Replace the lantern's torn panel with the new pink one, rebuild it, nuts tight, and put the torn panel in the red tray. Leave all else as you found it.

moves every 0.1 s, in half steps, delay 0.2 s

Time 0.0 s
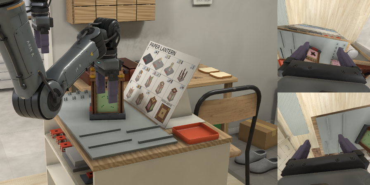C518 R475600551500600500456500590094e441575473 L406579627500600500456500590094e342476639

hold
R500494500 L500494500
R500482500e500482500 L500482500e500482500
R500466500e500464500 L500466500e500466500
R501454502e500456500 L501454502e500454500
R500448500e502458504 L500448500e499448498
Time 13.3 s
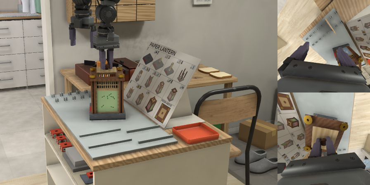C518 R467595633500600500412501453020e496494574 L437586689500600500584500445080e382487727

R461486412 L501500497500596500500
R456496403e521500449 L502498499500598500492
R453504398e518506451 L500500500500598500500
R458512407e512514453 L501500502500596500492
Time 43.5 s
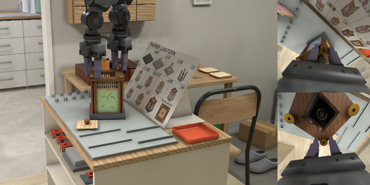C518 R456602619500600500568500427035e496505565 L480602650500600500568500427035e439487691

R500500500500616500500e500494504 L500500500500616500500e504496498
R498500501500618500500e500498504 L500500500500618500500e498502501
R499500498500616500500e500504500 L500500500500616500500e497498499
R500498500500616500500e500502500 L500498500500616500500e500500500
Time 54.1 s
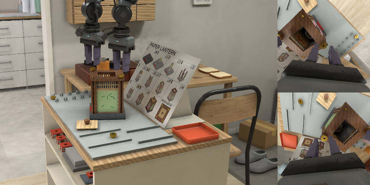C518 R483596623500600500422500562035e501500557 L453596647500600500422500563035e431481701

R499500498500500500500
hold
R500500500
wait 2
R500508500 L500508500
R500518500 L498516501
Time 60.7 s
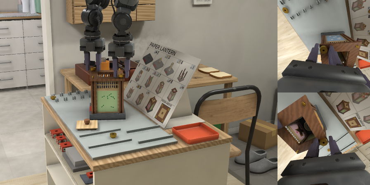C518 R483603623500600500597500476035e501497561 L453603647500600500597500476035e424497704

R497502499500616500500 L500500500500616500500
R498500501500616500500 L500500500500616500500e522466487
R500500500500616500500e495520494 L500500500500616500500
R502500499500616500500e498502501 L500500500500616500500e506492495
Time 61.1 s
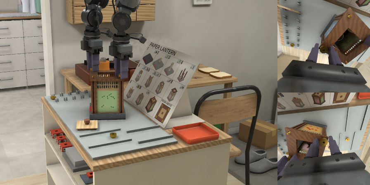C518 R483603623500600500542500409035e500504558 L453603647500600500542500409035e428490702

R500500500500618500500e498502501 L500500500500616500500e498504501
R500500500500618500500e500498504 L498500501501616502500e495506503
R500502500498616501500e499502503 L502498499500618500500e500500500
R501500502500616500500e499500503 L500500500500618500500e498500501
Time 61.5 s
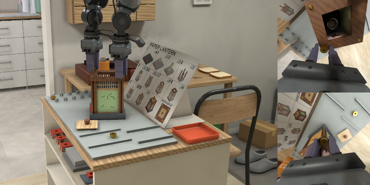C518 R483603623500600500456500410035e499506557 L453603647500600500457500410035e431487701

R498500501500616500500e500500500 L500500500500616500500e498502501
R500498500500616500500e500500500 L500500500500616500500e500500500
R500500500500616500500e500498500 L500500500500616500500e501502502
R500500500500614500500e499502498 L500500500500614500500e502496499
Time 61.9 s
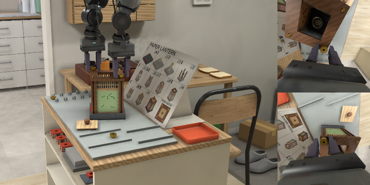C518 R483603623500600500403500477035e499506557 L453603647500600500403500477035e431487701

R500500500500598500500e500500500 L500500500500598500500
R499500498500576500465e503494501 L500500500500576500465
R500500500500544500500 L500500500501544502500
R500500500
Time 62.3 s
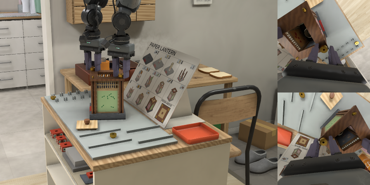C518 R483603623500600500415500553035e499506557 L453603647500600500415500553035e432485700

hold
hold
hold
hold
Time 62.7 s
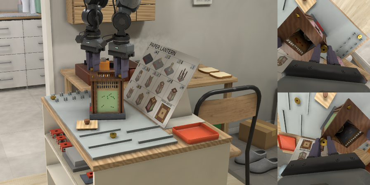C518 R483603623500600500422500563024e499506557 L453603647500600500422500563024e433484699

hold
R500500500500470500500 L500500500500470500500
R500500500500436500500 L500500500500436500500
R500500500500410500500 L500500500500410500500
R500500500500392500500e507466514 L500500500500392500500
R500500500500384500500 L500500500499384498500
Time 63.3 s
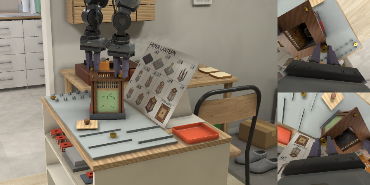C518 R483603623500600500403500525024e500503558 L453603647500600500403500525024e431487701

R500500500500384500500 L500500500499382498500
R500500500500384500500e505466518 L500500500500384500500
R500500500500382500500 L500500500500384500500
R500500500500384500500e501460524 L500500500499384498500
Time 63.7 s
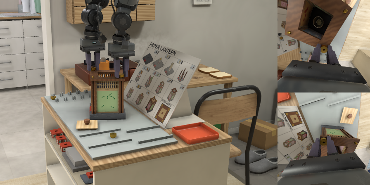C518 R483603623500600500419500441024e501496562 L453603647500600500419500441024e426494704

R500500500500384500500 L500500500499384498500
R500500500500384500500 L502500499500382500500
R500500500500384500500 L502502499500384500500e487522502
R500500500500384500500e496474518 L500502500502384499500
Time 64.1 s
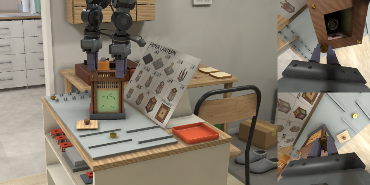C518 R483603623500600500483500401024e501489566 L452602647500600500483500401024e422499705

R500500500500382500500e496484511 L500500500502382499500
R500500500502382499500e499494503 L500500500500382500500
R500500500500384500500e501502497 L501502502500384500500
R500500500500384500500e501504497 L500502500500384500500e498506501
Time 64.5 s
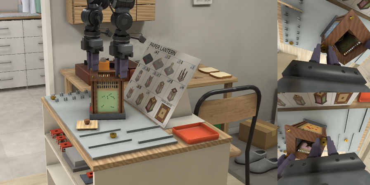C518 R483603623500600500566500425024e500484570 L453602647500600500566500425024e419504705

R500500500500384500500e500498500 L500502500500384500500
R501500502500384500500e499498503 L500502500500384500500e502498499
R501500502500382500500e500500500 L500502500500382500500e500500500
R500500500500382500500e501502497 L500502500500382500500e503496501
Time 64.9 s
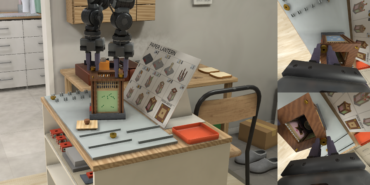C518 R483603623500600500600500503024e500484570 L453602647500600500600500503024e417507705

R500500500500384500500e502502495 L500502500500384500500e500500500
R500502500500384500500e499494503 L500502500500384500500e498502501
R500502500500386500500 L500502500500386500500e500500500
R500502500500402500500 L500502500500402500500
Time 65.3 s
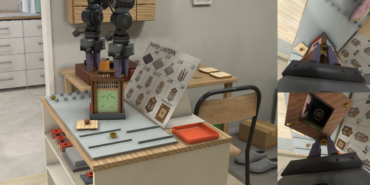C518 R483602623500600500560500580024e500484570 L453602647500600500560500580024e418507705

R500502500500424500511 L500502500501424497511
R500502500500456500500 L498502501501456497500
L498502501500484500500
hold
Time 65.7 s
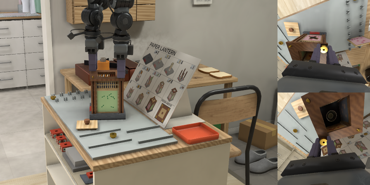C518 R483602623500600500498500600024e498479574 L453602647500600500498500600024e417508705

hold
hold
R500498500500504500500 L502500499500506500500
R500498500500530500500 L502500499500532500500e509486500
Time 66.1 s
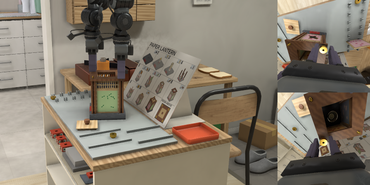C518 R483603623500600500496500600035e498479574 L452603647500600500495500600035e416509705

R500500500500562500500e510526475 L500500500500562500500
R500502500502590499500e515548459 L500498500500590500500
R500502500500608500500 L500500500500608500500
R499500498500614500500 L498500501500616500500
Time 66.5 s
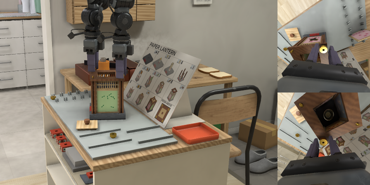C518 R483602623500600500528500596035e499481572 L453603647500600500527500596035e418506705

R501498502500616500500 L500498500500616500500e517472498
R500500500500616500500 L499500498500616500500
R502500499500616500500 L500500500500616500500
R499502498500616500500 L500500500500616500500e520470495
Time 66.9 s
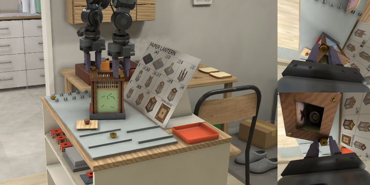C518 R483602623500600500595500530035e501493564 L453603647500600500595500530035e422500705

R500502500500616500500e496526488 L500500500500616500500
R501500502499616498500 L500500500500618500500
R500500500499616498500 L500500500500618500500
R499500498500618500500 L500498500500616500500
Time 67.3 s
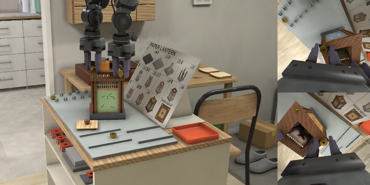C518 R483603623500600500589500455035e501498561 L453603647500600500589500455035e425495704

R500500500500618500500 L500498500500616500500e522466487
R501500502500616500500e494522492 L501500502500616500500
R500500500500616500500e499504498 L500500500500616500500e512484492
R500500500500616500500e500502500 L500500500500616500500e504496498
